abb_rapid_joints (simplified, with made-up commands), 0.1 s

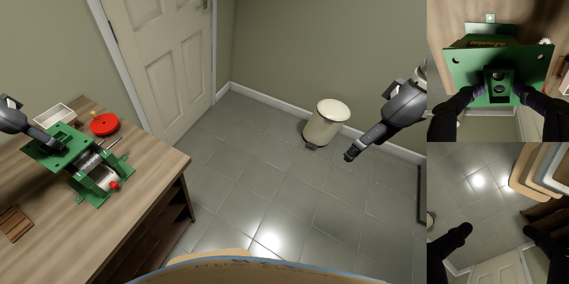R joints 149 53 -126 136 -76 31 56, 270 -335 256, 0 0 -100, -35 94 0, 69, tips 0 -43 146, 0 42 147. L joints 120 54 -115 110 -71 11 20, 412 333 201, 19 -13 -97, 58 81 0, 31, tips 0 26 145, 0 -21 146. Torso joints 591. Base. Camera 90 -9 571, 59 -7 -80, -13 -99 0
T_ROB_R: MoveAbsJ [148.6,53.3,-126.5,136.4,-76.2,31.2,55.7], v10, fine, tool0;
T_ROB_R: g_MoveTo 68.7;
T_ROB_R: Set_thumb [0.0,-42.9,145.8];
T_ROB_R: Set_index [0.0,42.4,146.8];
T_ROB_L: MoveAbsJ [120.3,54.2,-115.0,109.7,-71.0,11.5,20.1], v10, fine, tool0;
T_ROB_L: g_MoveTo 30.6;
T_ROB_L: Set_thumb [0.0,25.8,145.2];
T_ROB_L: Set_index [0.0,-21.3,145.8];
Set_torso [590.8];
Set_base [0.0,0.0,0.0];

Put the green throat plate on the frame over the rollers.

T_ROB_R: MoveAbsJ [148.5,53.3,-126.5,136.6,-76.1,31.0,55.8], v10, fine, tool0;
T_ROB_R: g_MoveTo 68.5;
T_ROB_R: Set_index [0.0,42.1,146.8];
T_ROB_L: MoveAbsJ [118.2,52.4,-114.7,112.2,-67.9,9.6,20.6], v200, fine, tool0;
T_ROB_L: g_MoveTo 15.7;
T_ROB_L: Set_thumb [0.0,-5.1,131.2];
T_ROB_L: Set_index [0.0,21.6,120.8];
Set_torso [591.7];
